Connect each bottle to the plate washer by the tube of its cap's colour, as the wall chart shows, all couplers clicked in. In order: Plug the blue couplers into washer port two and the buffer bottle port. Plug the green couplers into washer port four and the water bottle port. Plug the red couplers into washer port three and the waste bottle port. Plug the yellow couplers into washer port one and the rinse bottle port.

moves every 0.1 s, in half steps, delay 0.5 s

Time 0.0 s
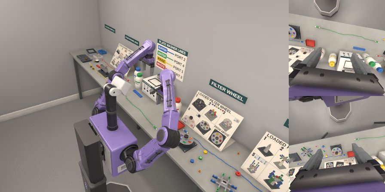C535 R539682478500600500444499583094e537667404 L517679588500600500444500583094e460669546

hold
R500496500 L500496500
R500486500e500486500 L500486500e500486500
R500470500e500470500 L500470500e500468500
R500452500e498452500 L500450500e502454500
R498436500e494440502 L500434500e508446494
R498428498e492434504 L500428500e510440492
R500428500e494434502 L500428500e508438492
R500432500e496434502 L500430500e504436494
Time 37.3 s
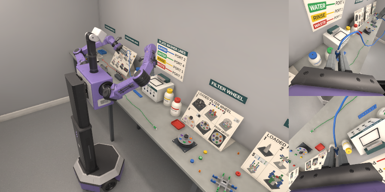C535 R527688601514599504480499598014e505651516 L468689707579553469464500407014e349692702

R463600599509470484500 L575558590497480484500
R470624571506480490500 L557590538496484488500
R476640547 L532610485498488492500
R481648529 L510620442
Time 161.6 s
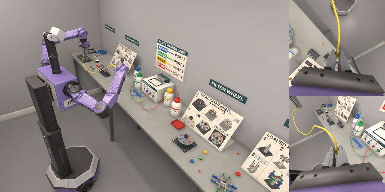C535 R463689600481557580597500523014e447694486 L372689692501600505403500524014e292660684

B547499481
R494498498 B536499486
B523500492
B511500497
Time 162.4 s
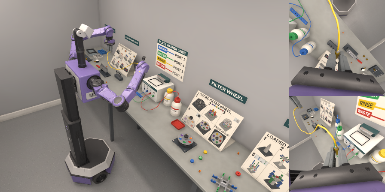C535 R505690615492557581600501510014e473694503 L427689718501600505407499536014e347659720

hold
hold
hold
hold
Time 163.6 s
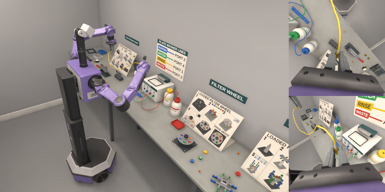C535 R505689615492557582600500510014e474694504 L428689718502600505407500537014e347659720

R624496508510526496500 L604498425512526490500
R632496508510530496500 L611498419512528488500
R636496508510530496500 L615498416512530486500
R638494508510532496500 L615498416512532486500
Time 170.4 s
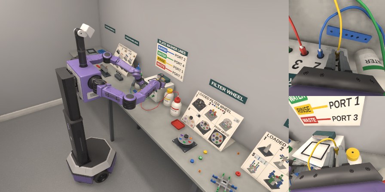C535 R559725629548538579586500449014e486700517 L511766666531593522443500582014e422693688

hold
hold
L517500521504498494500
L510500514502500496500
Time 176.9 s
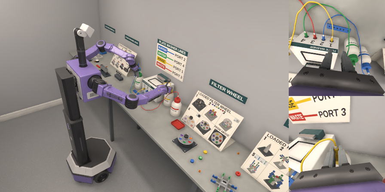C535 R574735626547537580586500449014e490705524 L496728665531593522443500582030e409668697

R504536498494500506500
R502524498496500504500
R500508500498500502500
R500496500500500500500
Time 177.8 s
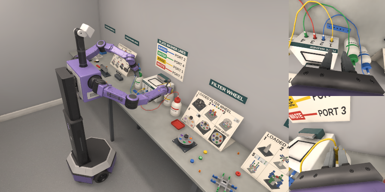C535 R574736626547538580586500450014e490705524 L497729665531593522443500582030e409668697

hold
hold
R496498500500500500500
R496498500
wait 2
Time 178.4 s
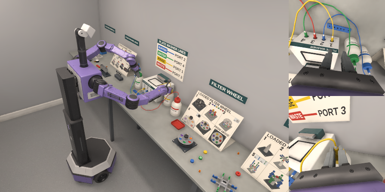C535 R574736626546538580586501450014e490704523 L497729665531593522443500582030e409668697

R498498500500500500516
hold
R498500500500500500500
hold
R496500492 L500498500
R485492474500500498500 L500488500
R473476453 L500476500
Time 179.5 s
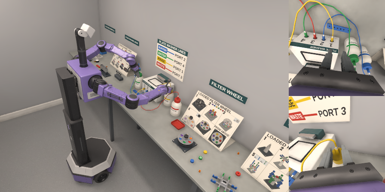C535 R574736626546538580586501450030e489704522 L497729665531593522443500582030e409668697

R483366473 L500444500
R487366478 L500444502
R489376482 L500448500
R489394482 L498454500
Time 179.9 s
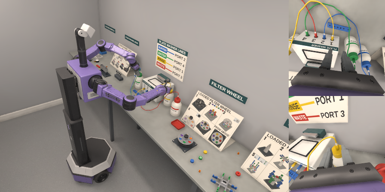C535 R569728617547537580586500449030e483700513 L497723665531593522443500582030e408665697

R490412486 L500464500
R494436490500500500526 L500474500500500500526
R496460496 L500484500
hold
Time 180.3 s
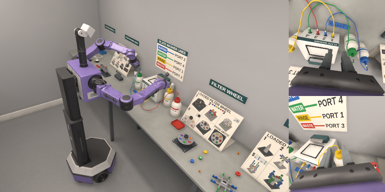C535 R566709612547537580586500450030e480697510 L497715665531593521443500582030e407662695

hold
hold
hold
R500500500
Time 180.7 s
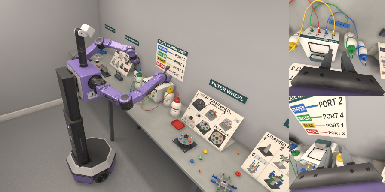C535 R565696610547537580586500449045e480695510 L497709665531593521443500582039e407660694

hold
hold
hold
hold
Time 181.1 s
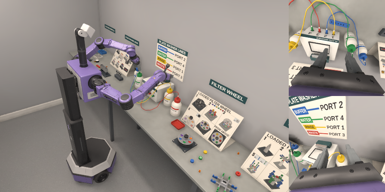C535 R565694610547537580586500450056e480695510 L497708665531593521443500582056e406660694

hold
hold
hold
hold
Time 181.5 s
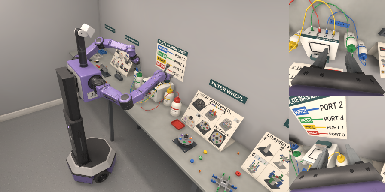C535 R565694610547537580586500450056e480695510 L497708665531593521443500582056e406660694

hold
hold
hold
hold
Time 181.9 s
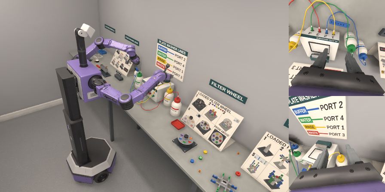C535 R565694610547537580586500450056e480695510 L497708665531593521443500582056e406660694

done
